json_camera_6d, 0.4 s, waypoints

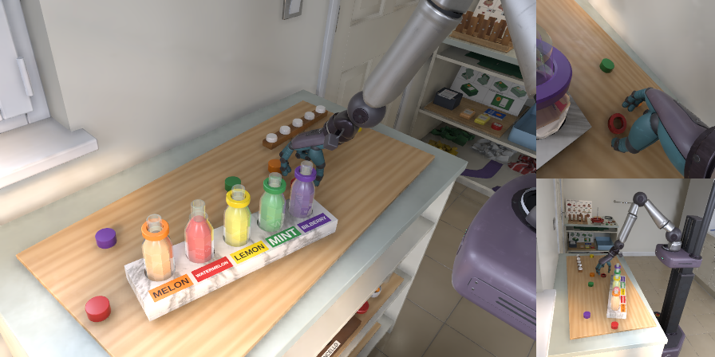R 80 -8 1022, -7 80 60, -86 -35 37, 64, tips 15 7 125, 24 86 126, 6 86 126, -9 41 66, -21 39 60. Base. Camera 1491, 7 -80 -60
{"arm": {"position": [0.080, -0.008, 1.022], "rotation": [-0.504, 0.491, -0.711, -0.861, -0.353, 0.367], "gripper": 0.064, "thumb": [0.015, 0.007, 0.125], "index": [0.024, 0.086, 0.126], "middle": [0.006, 0.086, 0.126], "ring": [-0.009, 0.041, 0.066], "little": [-0.021, 0.039, 0.060]}, "base": [0.000, 0.000, 0.000]}

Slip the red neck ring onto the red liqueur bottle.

{"arm": {"position": [0.078, 0.000, 1.029], "rotation": [-0.504, 0.491, -0.711, -0.861, -0.352, 0.366], "gripper": 0.054, "thumb": [0.015, 0.012, 0.125], "index": [0.024, 0.082, 0.126], "middle": [0.006, 0.081, 0.126], "ring": [-0.010, 0.041, 0.065], "little": [-0.021, 0.039, 0.060]}, "base": [0.000, 0.000, 0.000]}
